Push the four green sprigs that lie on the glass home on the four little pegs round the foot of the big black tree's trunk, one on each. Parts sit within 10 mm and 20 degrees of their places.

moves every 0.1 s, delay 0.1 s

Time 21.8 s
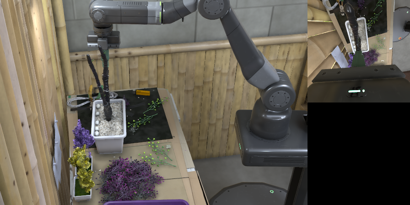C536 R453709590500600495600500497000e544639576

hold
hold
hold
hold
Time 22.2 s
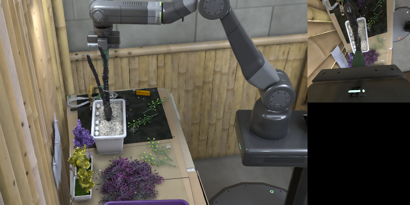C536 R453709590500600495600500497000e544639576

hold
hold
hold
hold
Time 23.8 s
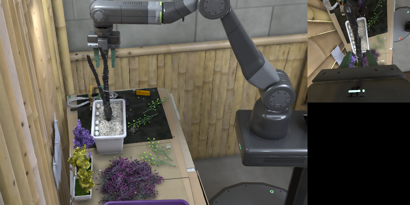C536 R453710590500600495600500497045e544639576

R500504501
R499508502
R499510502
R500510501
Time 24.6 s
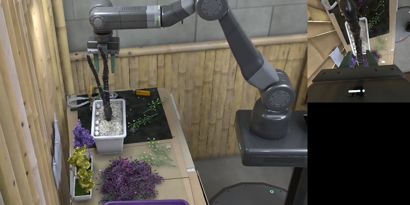C536 R452716590500600495600500497045e542640576

hold
hold
R501499500500500500460
R501499500500500500460
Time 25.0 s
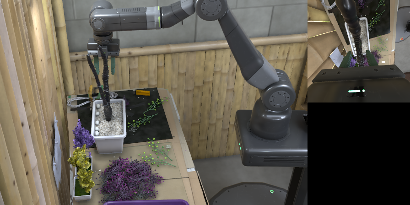C536 R452717590499600495600500497045e542640576

R501499500500500500460
hold
R501499500500500500463
hold
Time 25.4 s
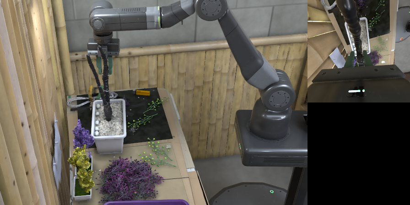C536 R452717590500600495600500497017e542640576

hold
R500498500
R500496500
R500494500
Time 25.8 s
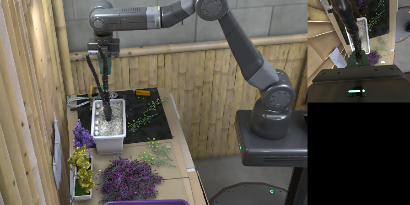C536 R452717590500600495600500497017e542640576

R500491500
R501489500
R501487500
hold
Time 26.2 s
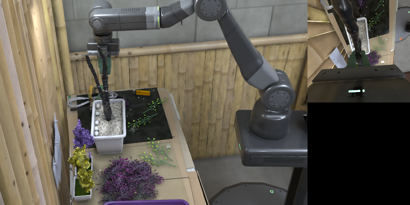C536 R452717590501600495600499497017e542640576

hold
hold
hold
hold
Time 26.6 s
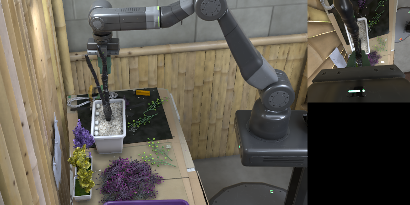C536 R452717590500600495600500497017e542640576

hold
hold
hold
hold
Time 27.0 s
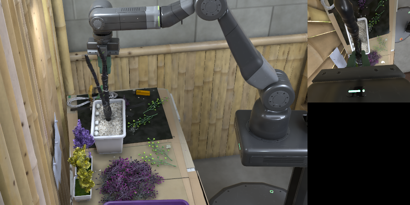C536 R452717590500600495600500497017e542640576

hold
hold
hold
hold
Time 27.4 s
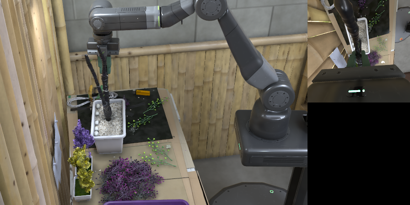C536 R452717590500600495600500497017e542640576

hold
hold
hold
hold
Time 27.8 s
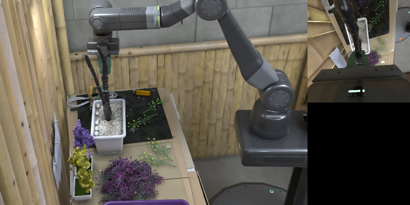C536 R452717590500600495600500497017e542640576

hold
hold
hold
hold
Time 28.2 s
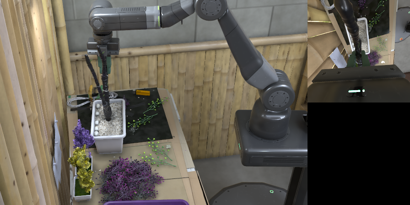C536 R452717590500600495600500497017e542640576

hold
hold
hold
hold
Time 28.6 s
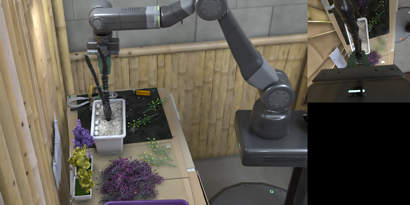C536 R452717590500600495600500497017e542640576

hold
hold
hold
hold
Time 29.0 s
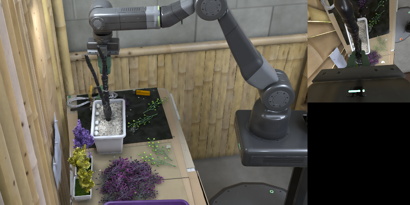C536 R452717590500600495600500497017e542640576

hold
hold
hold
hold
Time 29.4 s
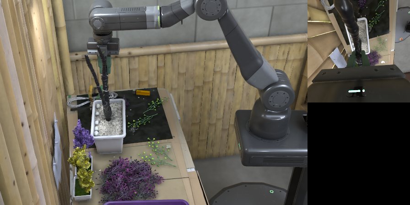C536 R452717590500600495600500497017e542640576

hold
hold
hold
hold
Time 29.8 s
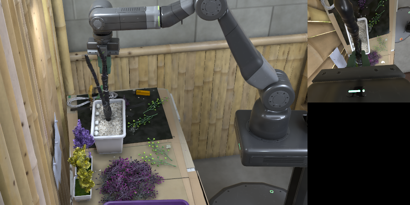C536 R452717590500600495600500497017e542640576

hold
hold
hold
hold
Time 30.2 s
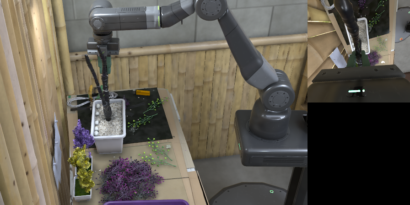C536 R452717590500600495600500497017e542640576

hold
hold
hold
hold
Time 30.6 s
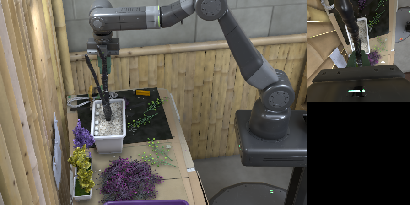C536 R452717590500600495600500497017e542640576

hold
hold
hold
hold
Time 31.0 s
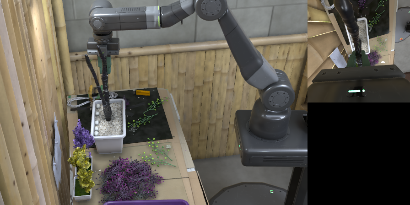C536 R452717590500600495600500497017e542640576

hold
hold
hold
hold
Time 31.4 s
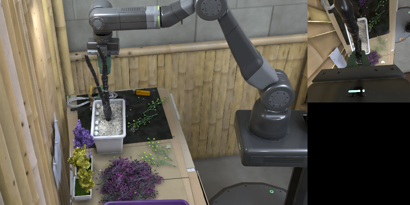C536 R452717590500600495600500497017e542640576

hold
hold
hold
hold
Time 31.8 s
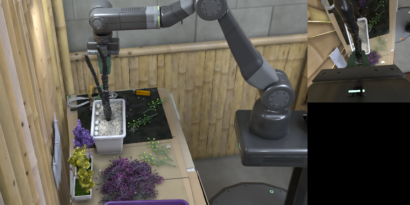C536 R452717590500600495600500497017e542640576

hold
R502487500
R502485500
R501484500
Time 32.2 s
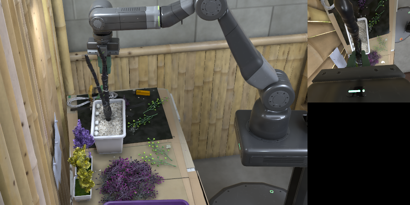C536 R452716590500600495600500497017e543640576

R501483500
R502483500
R502485499
R502487499
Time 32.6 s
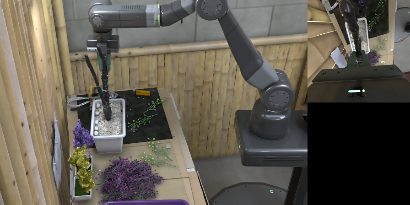C536 R452714591500600495600500497017e543639576

hold
hold
hold
hold
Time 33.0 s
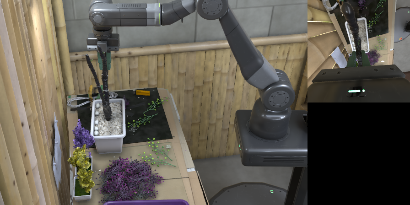C536 R452712591500600495600500497017e543639576

hold
hold
hold
hold
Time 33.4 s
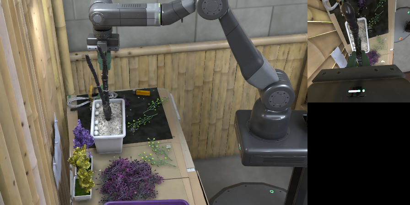C536 R452712591500600495600500497017e543639576

hold
hold
hold
hold
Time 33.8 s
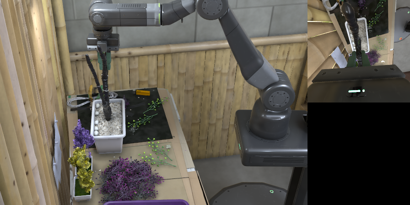C536 R452712591500600495600500497017e543639576

hold
hold
R501493499
R501495499
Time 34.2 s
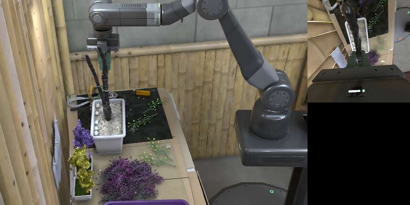C536 R452712591500600495600500497017e543639576

R501496499
R501497499
R501498499
R501499499500500500523
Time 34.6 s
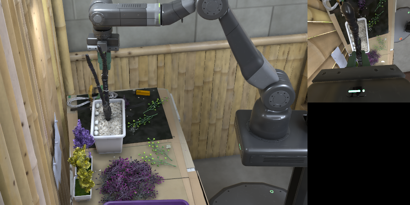C536 R452713591500600495600500497017e543639576

hold
hold
hold
hold
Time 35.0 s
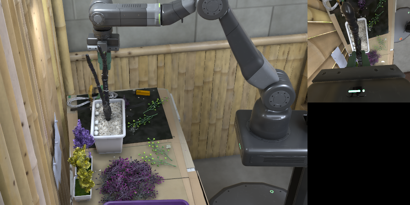C536 R452712591500600495600500497020e543639576

hold
hold
R502501500499499502500
R502501500499498504500
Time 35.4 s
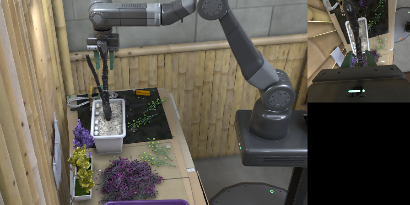C536 R452712590500600495600500497040e543640576

R502501500499496508500
R501502499499493513500
R501502500499492515500
R500502500499492516500
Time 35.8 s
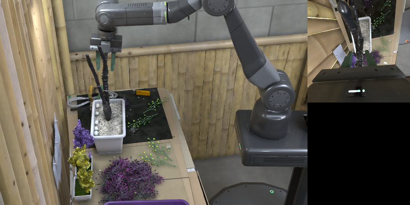C536 R452713590488599493599512504040e549635577

R499503500499492517500
R499502500499491517500
R499501500499491517500
R498501500499491517500
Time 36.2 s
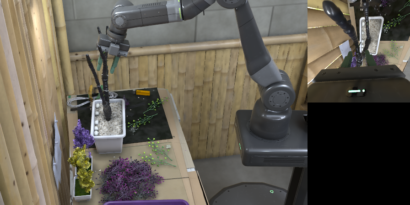C536 R451715590465593488592537516040e558630578

R497501499498491516500
R497501499498492516500
R497501499499492517500
R498500499499492517500
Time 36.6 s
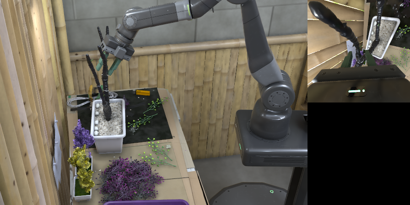C536 R450716590445581480577558526040e563627579

R498499499499492514500
R498499499499493511500
R499499498499495508500
R500499499500498505500
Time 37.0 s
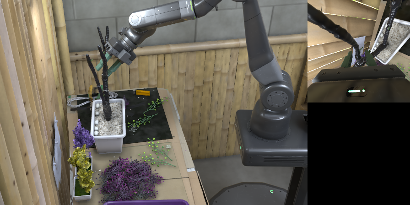C536 R448716590431567472559574533040e565627582

R501499499500499503500
hold
hold
hold
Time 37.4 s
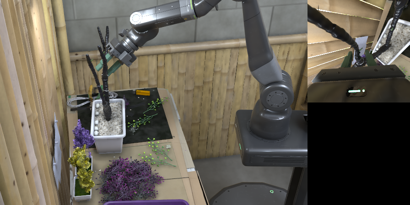C536 R448716590429564471554577534040e565627583

hold
hold
R501499500
hold
